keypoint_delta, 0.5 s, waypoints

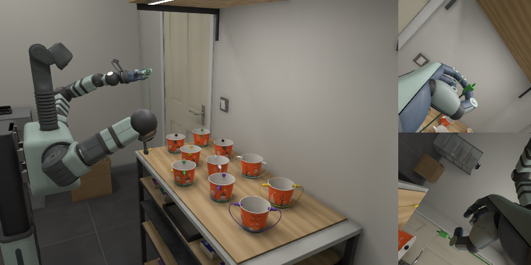R -267 485 1383, 33 35 87, -93 0 36, 14, tips 14 21 90, 14 58 92, 6 37 62, -9 34 55. L -239 176 1440, 74 -18 -65, -66 1 -75, 1, tips 16 -28 90, 17 -47 92, 5 -38 52, -9 -37 46. Base. Camera 677, 1 32 95, 100 -2 0

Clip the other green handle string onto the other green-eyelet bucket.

R515505535497499502505499498t500500500i500501500m500500500r500500500 L499500501504501503498501496t502489495i501510494m500501501r500500500 B500501500
